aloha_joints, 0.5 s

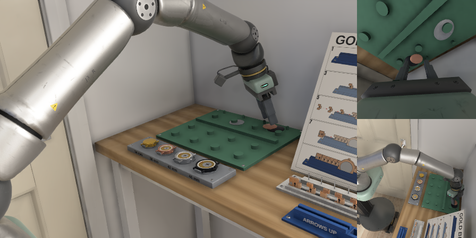R joints -3 51 3 63 -17 54 47, 754 12 32, 23 -18 -96, 57 82 -1, 41. Torso joints 487. Camera -36 -548 404, 61 71 -35, 73 -67 -9
[-0.050, 0.893, 0.053, 1.099, -0.294, 0.944, 0.829, 0.37, 0.487]

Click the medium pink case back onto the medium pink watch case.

[-0.059, 0.902, 0.038, 1.103, -0.296, 0.922, 0.863, 0.37, 0.487]
